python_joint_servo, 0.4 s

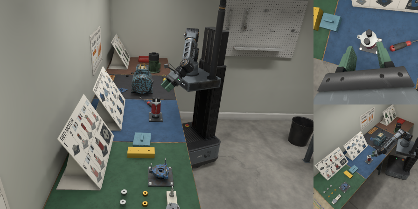R joints -56 43 76 -57 47 -87, 507 456 214, 74 -1 -68, -1 -100 0, 50. Torso joints 506. Base. Camera 1173 1795 840, -37 -81 -45, -92 40 4
arm.servo_j([-0.977, 0.750, 1.328, -1.001, 0.818, -1.525])
arm.gripper.move(0.050)
torso.move(0.506)
base.move(0.000, 0.000, 0.000)

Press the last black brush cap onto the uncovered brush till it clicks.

arm.servo_j([-1.036, 0.642, 1.409, -0.978, 0.876, -1.517])
arm.gripper.move(0.060)
